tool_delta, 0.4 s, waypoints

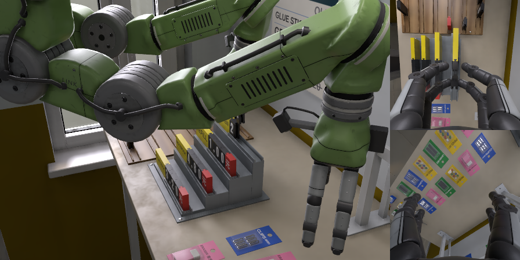R 185 378 480, 0 100 0, 39 0 92, 126, tips 18 -74 147, 18 74 147, -18 74 147, -18 -74 147. L 88 396 884, -10 96 27, 94 0 34, 22, tips 19 19 146, 18 -19 147, -18 -13 144, -18 12 144. Base. Camera 1429, -1 46 89, 100 2 0

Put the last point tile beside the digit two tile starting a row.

Rm500500500 L503500506502501499500t500500500i500500500m500515493r500485493 B500500500
